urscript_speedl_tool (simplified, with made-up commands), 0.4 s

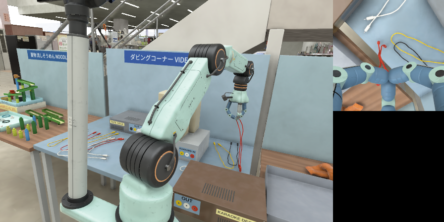R 362 319 948, -1 100 -1, 12 1 99, 1, tips 0 -8 133, 8 4 133, -7 4 133. Base. Camera 622, 1 29 96, 100 -4 0

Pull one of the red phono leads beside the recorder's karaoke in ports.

speedl(in_tool([0.075, -0.019, 0.159, 0.00, -0.02, 0.26]), a=5)
rq_move(255)
set_thumb([0.000, 0.000, 0.000])
set_index([0.000, 0.000, 0.000])
set_middle([0.000, 0.000, 0.000])
set_base([0.000, 0.000, 0.000])
